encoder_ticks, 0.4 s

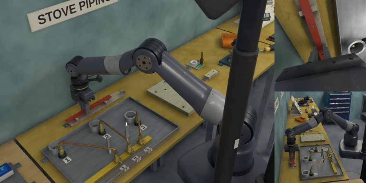R joints -38 63 41 0 76 -70, 561 386 21, 1 0 -100, -95 -31 -1, 19. Torso joints 463. Base. Camera -467 599 842, 74 -34 -59, -45 -89 -5
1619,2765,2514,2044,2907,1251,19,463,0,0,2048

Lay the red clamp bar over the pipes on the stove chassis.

1615,2725,2509,2044,2953,1256,0,463,0,0,2048
